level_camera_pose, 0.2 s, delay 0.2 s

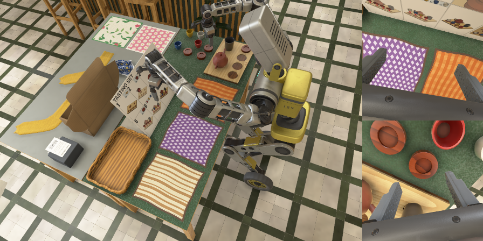R 71 1106 1258, 7 100 2, -28 0 96, 71. L -188 966 774, 0 100 0, 41 0 91, 110. Base. Camera 1186, -8 85 52, 100 10 0
R518777565507600502472500596071 L453742443500600500541500591110 B500500500

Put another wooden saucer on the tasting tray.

R516784565507600502472500596071 L453741443
